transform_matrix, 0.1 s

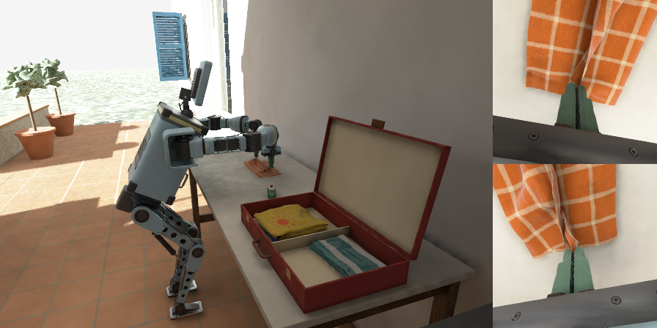R 606 -54 864, 0 -1 -100, 100 1 0, 2. L 603 201 866, 0 0 -100, -100 0 0, 2. Base. Camera -104 -1738 1480, 30 90 -31, 95 -32 -3
right matrix: -0.012 1.000 0.003 0.606 1.000 0.012 -0.009 -0.054 -0.009 0.003 -1.000 0.864; gripper: 0.002
left matrix: -0.002 -1.000 0.000 0.603 -1.000 0.002 -0.001 0.201 0.001 0.000 -1.000 0.866; gripper: 0.002
base: 0.000 0.000 0.000

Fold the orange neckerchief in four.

right matrix: -0.013 1.000 -0.016 0.621 1.000 0.012 -0.009 -0.053 -0.009 -0.017 -1.000 0.851; gripper: 0.001
left matrix: -0.002 -1.000 -0.020 0.618 -1.000 0.002 -0.001 0.202 0.001 0.020 -1.000 0.853; gripper: 0.000
